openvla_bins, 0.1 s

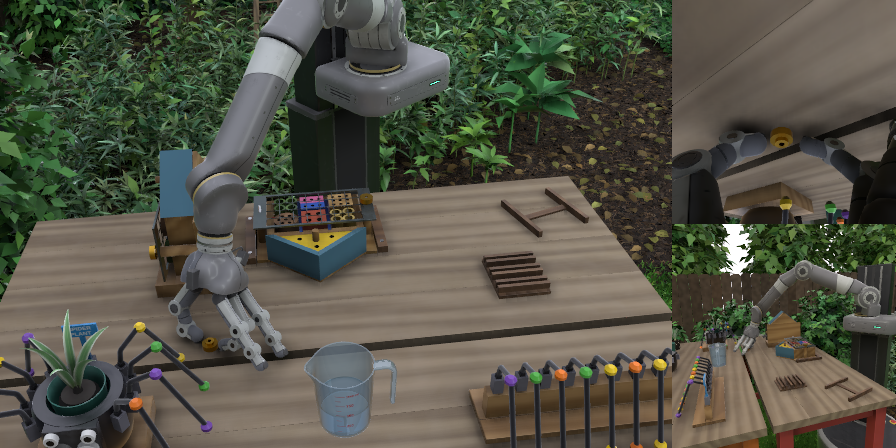R -221 212 1233, -8 97 25, 88 19 -43, 37, tips 0 -32 158, 30 125 157, 0 29 160, -30 124 157. Base. Camera 863, -4 -83 -56

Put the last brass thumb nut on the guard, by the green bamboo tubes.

128 129 129 128 128 128 63 128 128 128 128 128 128 128 128 128 128 128 128 128 128 128
